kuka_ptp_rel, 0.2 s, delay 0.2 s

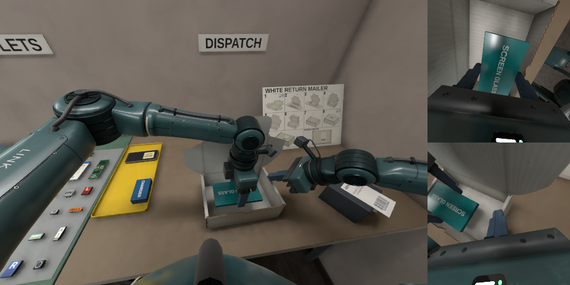R joints 109 77 -124 133 71 -34 16, 413 -201 909, 48 49 -73, 72 -69 1, 0. L joints 98 2 -99 95 97 -81 9, 366 -77 907, 0 1 -100, -99 -12 0, 74. Torso joints 348. Base. Head -1 38. Camera 114 -2 1288, 79 -1 -61, -2 -100 0

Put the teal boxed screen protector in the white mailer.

L: PTP_REL {A1 -2.13, A2 -0.41, A3 -1.59, A4 -0.83, A5 -2.04, A6 1.52, A7 0.02}
L: GRIP(70.5)
